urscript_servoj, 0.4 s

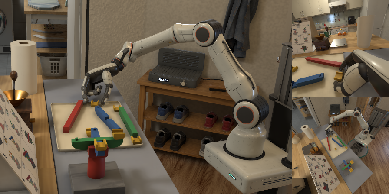R joints 59 33 85 40 75 -71, 575 -405 29, 28 61 -74, 91 -41 0, 28, tips 22 32 176, 22 101 178, 9 62 105, -14 57 94, -31 55 85. Torso joints 405. Base. Camera 1127 1222 709, -41 -84 -35, -91 41 7
servoj([1.0266, 0.5835, 1.4772, 0.7032, 1.3028, -1.2372])
rq_move(203)
set_thumb([0.022, 0.032, 0.176])
set_index([0.022, 0.101, 0.178])
set_middle([0.009, 0.062, 0.105])
set_ring([-0.014, 0.057, 0.094])
set_little([-0.031, 0.055, 0.085])
set_torso([0.405])
set_base([0.000, 0.000, 0.0000])

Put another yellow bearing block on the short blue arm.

rq_move(238)
set_thumb([0.022, 0.046, 0.176])
set_index([0.022, 0.088, 0.178])
set_ring([-0.014, 0.057, 0.093])
set_little([-0.030, 0.056, 0.084])
set_base([0.000, 0.000, -0.0001])
